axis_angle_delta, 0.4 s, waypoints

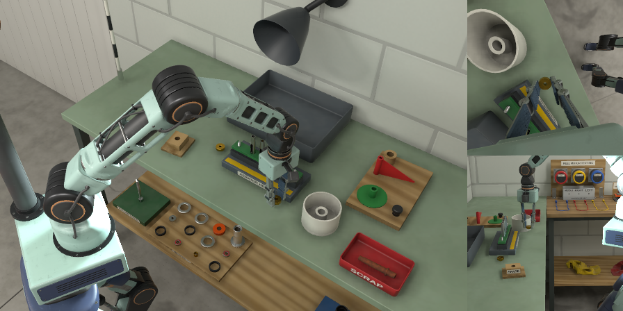R 557 -24 871, 1 0 -100, -97 -23 -1, 29. Base. Camera 45 -849 2025, 29 64 -71, 91 -42 -1

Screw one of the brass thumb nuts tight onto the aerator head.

position: 3.2 1.8 5.4; rotation: -0.01 0.00 1.00 44.5; gripper: 2.3
base: 0.0 0.0 0.0
